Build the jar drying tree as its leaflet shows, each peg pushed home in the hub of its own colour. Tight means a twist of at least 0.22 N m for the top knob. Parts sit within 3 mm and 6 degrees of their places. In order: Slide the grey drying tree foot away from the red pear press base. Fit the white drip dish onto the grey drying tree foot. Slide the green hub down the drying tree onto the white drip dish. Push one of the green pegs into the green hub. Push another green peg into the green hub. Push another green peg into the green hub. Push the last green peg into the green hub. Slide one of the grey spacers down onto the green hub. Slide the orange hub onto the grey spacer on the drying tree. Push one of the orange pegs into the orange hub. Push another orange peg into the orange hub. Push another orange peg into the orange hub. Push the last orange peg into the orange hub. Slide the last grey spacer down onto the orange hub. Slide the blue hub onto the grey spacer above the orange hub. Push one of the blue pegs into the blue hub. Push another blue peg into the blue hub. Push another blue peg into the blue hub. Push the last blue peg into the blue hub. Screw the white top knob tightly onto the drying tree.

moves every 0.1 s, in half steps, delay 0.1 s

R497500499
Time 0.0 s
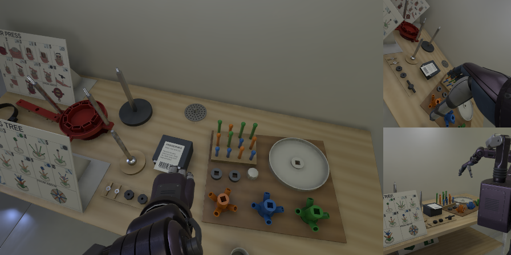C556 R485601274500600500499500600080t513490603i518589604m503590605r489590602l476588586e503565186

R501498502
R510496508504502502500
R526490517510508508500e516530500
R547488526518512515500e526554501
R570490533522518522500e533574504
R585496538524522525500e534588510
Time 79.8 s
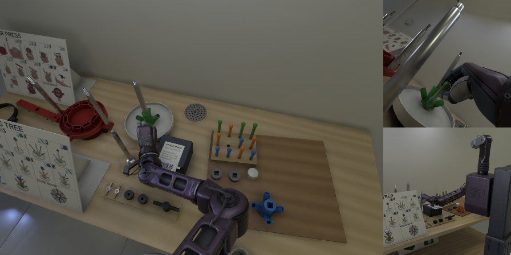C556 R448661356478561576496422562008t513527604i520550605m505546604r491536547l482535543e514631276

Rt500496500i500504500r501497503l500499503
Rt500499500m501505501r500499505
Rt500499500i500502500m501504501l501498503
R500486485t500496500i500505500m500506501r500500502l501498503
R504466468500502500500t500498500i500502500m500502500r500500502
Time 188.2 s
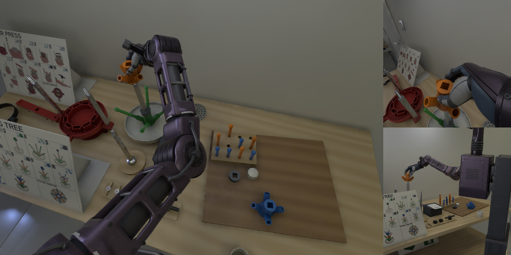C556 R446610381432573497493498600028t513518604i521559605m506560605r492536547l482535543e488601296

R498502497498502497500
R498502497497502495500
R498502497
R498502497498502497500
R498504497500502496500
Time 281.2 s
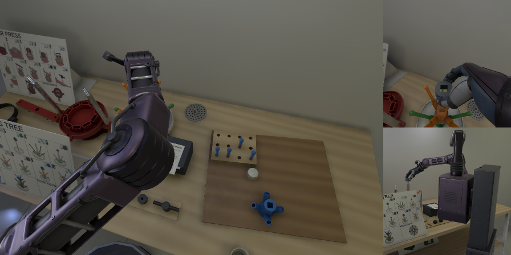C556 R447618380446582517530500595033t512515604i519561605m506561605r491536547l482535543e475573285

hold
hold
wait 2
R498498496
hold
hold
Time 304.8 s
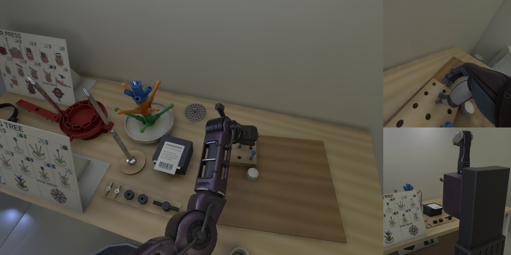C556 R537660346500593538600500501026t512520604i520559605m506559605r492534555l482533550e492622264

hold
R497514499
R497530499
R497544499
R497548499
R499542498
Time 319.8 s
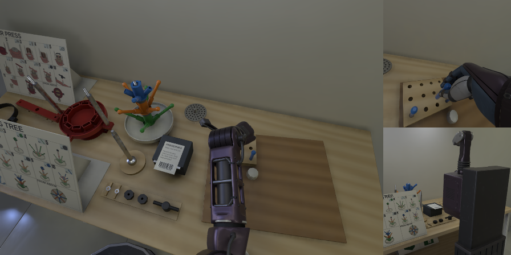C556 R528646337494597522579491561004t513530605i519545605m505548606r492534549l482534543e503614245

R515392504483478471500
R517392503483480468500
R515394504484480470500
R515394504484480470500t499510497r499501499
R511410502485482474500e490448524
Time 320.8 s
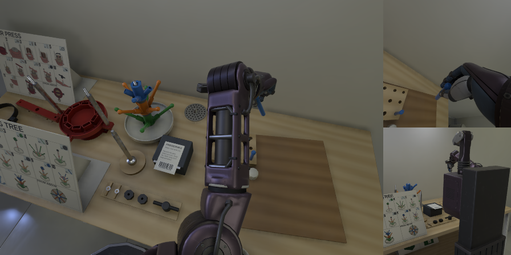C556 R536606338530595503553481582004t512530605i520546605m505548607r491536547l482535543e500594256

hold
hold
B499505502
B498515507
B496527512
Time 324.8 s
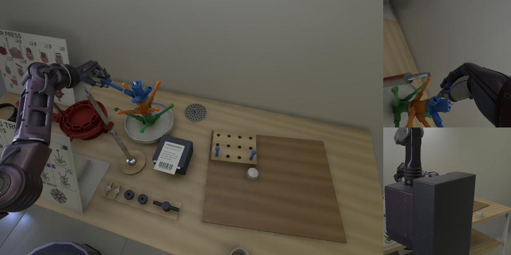C556 R423622378552584515505479598004t512530605i520545605m505548607r491536547l481535543e403602283

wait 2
R502500499t499511496i500498499
R504504501
R507506502l500500499
R506506500t500511496
R506506500502500499500m500489494
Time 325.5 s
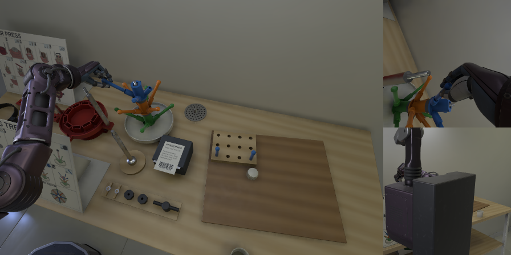C556 R424623379552584515505479598004t512530605i520545605m505548607r491536547l481535543e403602283

R506506498t500512496i499498499
R506506498
R506506498m498490495
R506508500
R506508500
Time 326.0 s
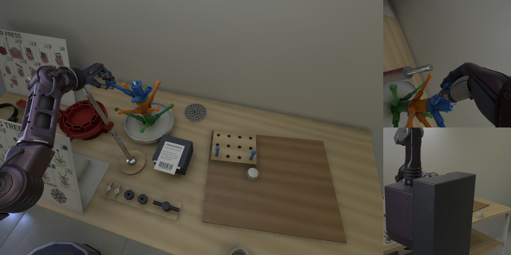C556 R426625379552584516505478597004t513530605i520545605m506548606r491536547l481535542e403603283

R506508500
R506506498500502500500
R506506498
R506506500
R506506500
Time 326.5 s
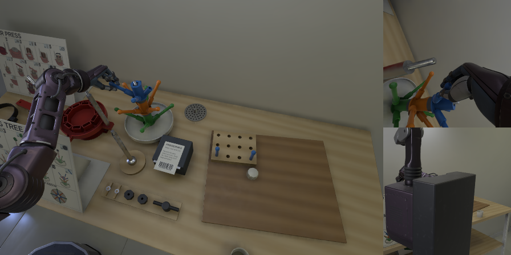C556 R428628379552584515506479597003t513531605i520545605m505548606r491536547l481535542e402604283

R506506498
R508506497t499512496m500489494
R499498498
hold
hold
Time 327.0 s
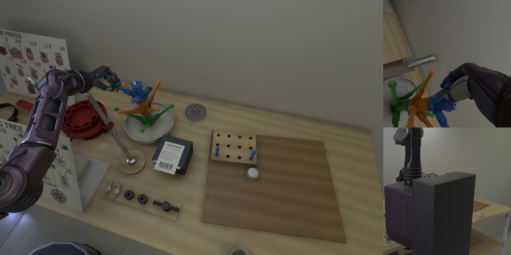C556 R429629380552584515506478597003t513530605i520545605m505548606r491536547l481535542e402604284

hold
hold
hold
Rt498512496m500491495
Rt499505499i500499500m500496499
Rt500499500i500501500m499500500
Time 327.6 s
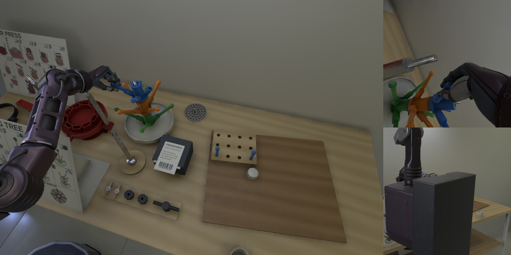C556 R429629380552584515506479597003t513530605i520545605m505548606r491536547l481535542e402604284

Rt500497500i500503500m499502500
Rt500495500i500505500m500504500
Rt500494499i500508500m500507499r500500501l500500501
Rm501506499r500498505l501498504
R497498497t500498499m500503499r500499504l501499503
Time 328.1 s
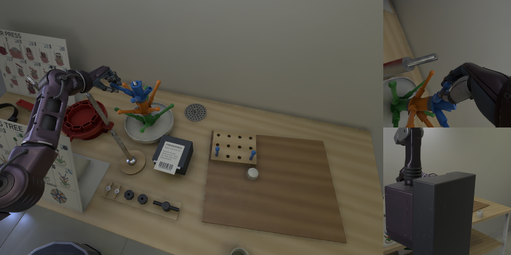C556 R429629380552584515506479597013t513526605i520550605m505552606r491536547l481535543e402604284

R497496497t500498500i500503500m500502500l501498505
R486486496t500495500i500506500m500505500r501498503l500500503
R471470495501500502500t500497500i500504500m500503500r501498503
R460456494505502509500l500500501
R458448495510504518500r500501502l501499502
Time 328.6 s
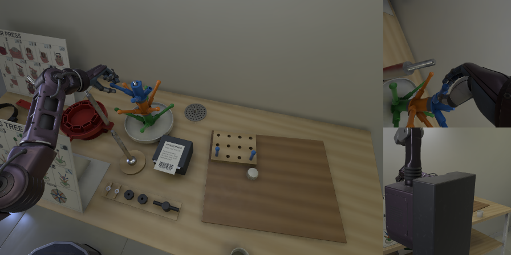C556 R427626379552584515506479597026t513520604i520558605m505559605r492533553l482533548e403604283

R467454496513506525500
R480466496515508531500t500500501
R489474497517508532500
R491476497517508532500
R491474497516508530500
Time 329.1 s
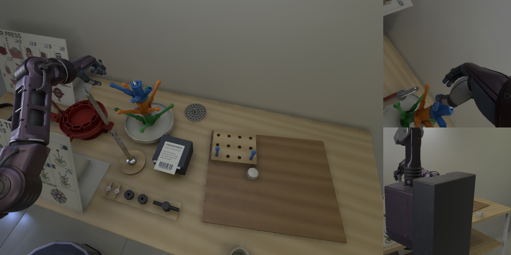C556 R420617379533592523517470594026t513520605i520559605m505559605r492534555l482532550e404602282

R491474497517508532500
R489476497517506532500
R489476497517506532500
R491478497516508530500
R491478497516508528500
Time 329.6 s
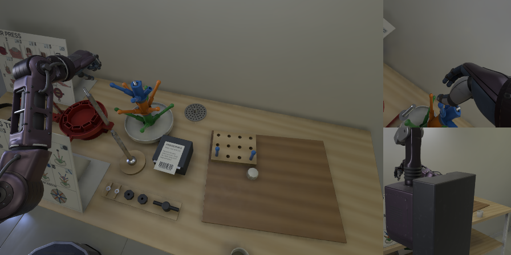C556 R417611379508593535533464587026t513520605i520559605m505559605r492534555l482532550e405602280

R491480497513506525500
R493486498510504518500
R495492497506502511500
hold
hold
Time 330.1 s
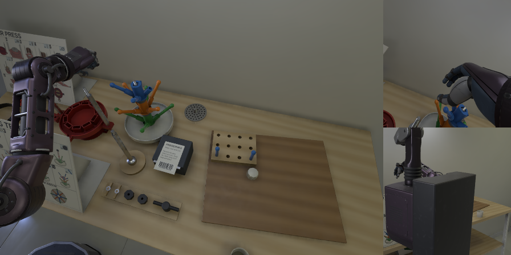C556 R415607379493589544544463582026t513520605i520559605m505559605r492534555l482532550e406603278

hold
B500497498
B500490495
B501480490
B501470484
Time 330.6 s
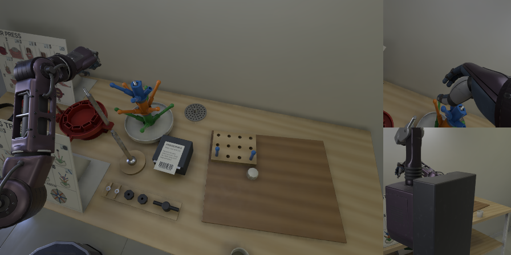C556 R418607378493589545545463581026t513520605i520559605m505559605r492534555l482532550e408603277

B501462479
B501454476
B501448473
B501445471
B501443469
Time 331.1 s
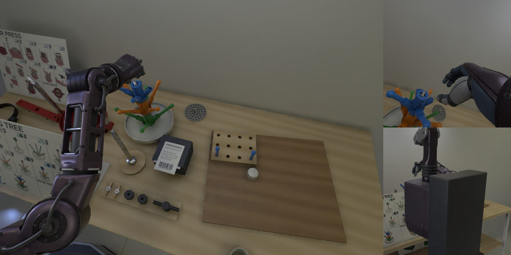C556 R456607366497589545552463577026t513520605i520559605m505559605r492534555l482532550e434603268

B501442469
B501442469
B501444470
B501449473
B501455476
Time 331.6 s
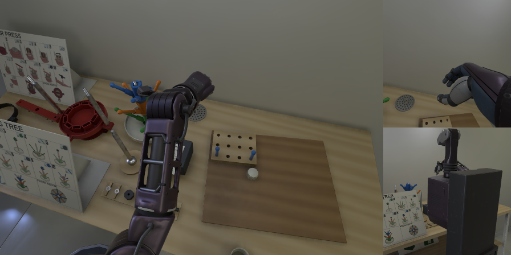C556 R501607346502589545560463571026t513520605i520559605m505559605r492534555l482532550e469603251

B501462480
B500471484
B500480489
B500490495
hold
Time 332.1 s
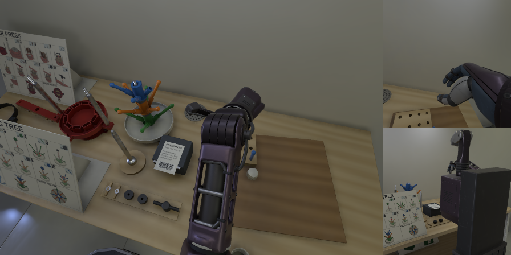C556 R525607333504589545564463567026t513520605i520559605m505559605r492534555l482532550e490603238

hold
hold
hold
hold
hold
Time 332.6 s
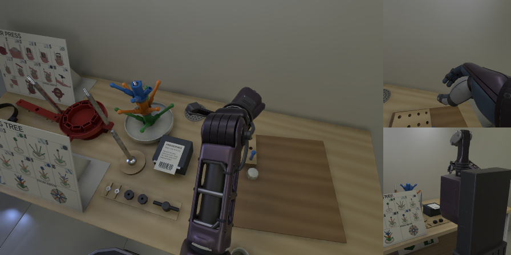C556 R525607333504589545564463567026t513520605i520559605m505559605r492534555l482532550e490603238

hold
R497500499
R494512499506502506500
R494526499511504512500
R493540500518506519500
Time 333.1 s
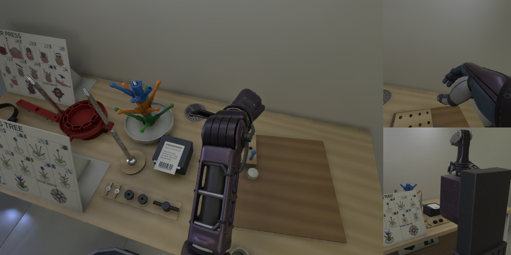C556 R524609334503588547566463566026t513520605i520559605m505559605r492534555l482532550e490603238

R491550501524508525500
R488558501525508527500
R487560499525508527500
R488560501525508527500
R488558501526508528500
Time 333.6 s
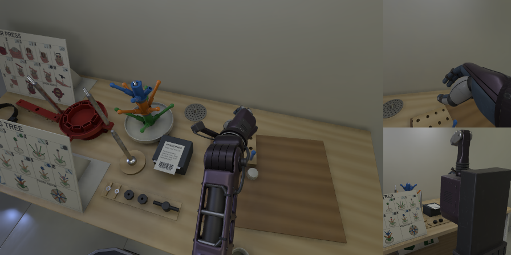C556 R522622335488576564578467554026t513520605i520559605m505559605r492534555l482532550e491612231

R488560501526508528500
R488560501525508527500
R487560502525508527500
R487562502526508528500
R485562503526508528500
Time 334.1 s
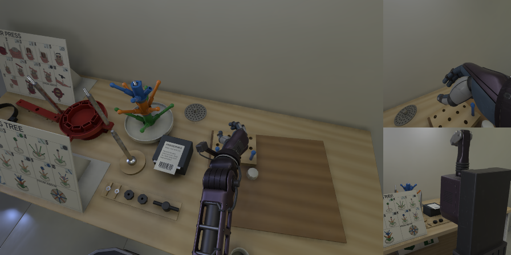C556 R519637335477555580588477541026t513520605i520559605m505559605r492534555l482532550e489622227

R487562502525508527500
R487562502525508527500
R488562503525508527500
R488560503525508527500
R487558502524508525500
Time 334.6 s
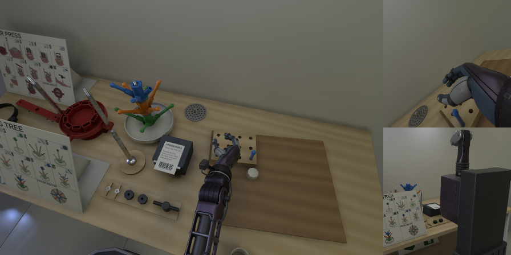C556 R516652337472530591595491531026t513520605i520559605m505559605r492534555l482532550e482638227

R489544502519508518500
R491530501513506513500
R494516502507502507500
R497504499
hold
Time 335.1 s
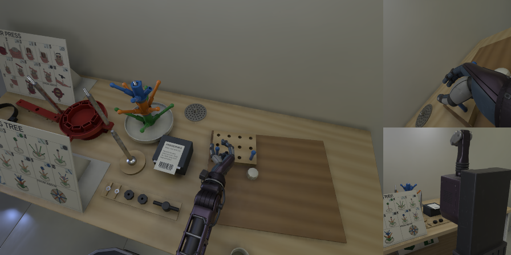C556 R515661337473514595596500527026t513520605i520559605m505559605r492534555l482532550e474648230

hold
hold
R498514501
R498530501
R498544501
R497548499
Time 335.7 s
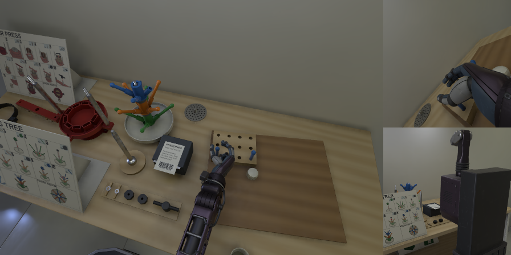C556 R515664337473514595596500527026t513520605i520559605m505559605r492534555l482532550e474648231

R497540499
R497528499
R499514498
hold
R497498499
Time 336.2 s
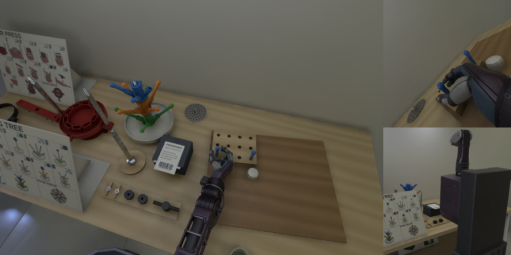C556 R515673337473514595596500527026t513520605i520559605m505559605r492534555l482532550e473649234

Rt500506500i500497501m500495500
hold
Rt500506499i500496500m500495500
Rt500506500i500494500m500495500
Rt500505500i500494500m500495500
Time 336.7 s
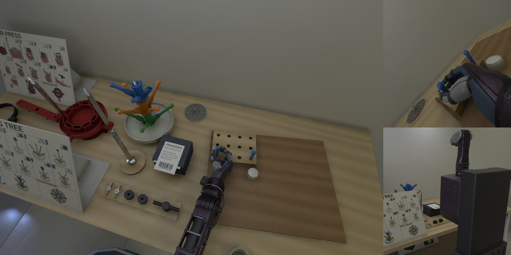C556 R515673337473514595596500527015t513526605i520555605m505554605r492534555l482532550e473649234

Ri500495500m500495500
Rt500500499i500494500m500495500
Rt500505498i500497499m500499499
Rt501511496i499496498m500498498r500500499l500501499
Rt501516495i499496498m500496497r500500497l500500498
